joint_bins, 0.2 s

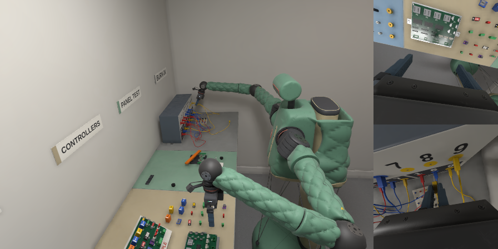R joints 100 78 -95 74 93 -70 -5, 800 -846 184, 43 -1 -90, 0 -100 1, 11. L joints 120 103 -96 116 -85 114 -165, 456 698 256, 0 0 -100, 0 -100 0, 110. Torso joints 578. Base. Camera 337 1439 987, 23 -89 -40, -97 -21 -10

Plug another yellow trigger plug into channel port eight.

126 123 129 121 129 128 126 0 128 128 128 128 128 128 128 255 128 128 128 128
